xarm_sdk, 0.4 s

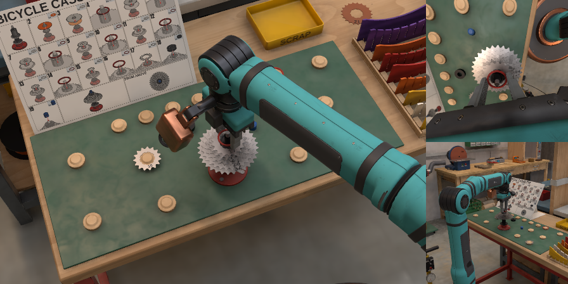R 485 243 142, 0 0 -100, -92 -39 0, 41. Camera -157 408 1143, 53 -11 -84, -24 -97 -2
arm.set_servo_cartesian([485.4, 242.6, 141.8, 179.9, -0.1, -67.1])
arm.set_gripper_position(314)

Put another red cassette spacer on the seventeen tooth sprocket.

arm.set_servo_cartesian([485.4, 242.9, 137.9, 179.9, -0.1, -67.1])
arm.set_gripper_position(237)
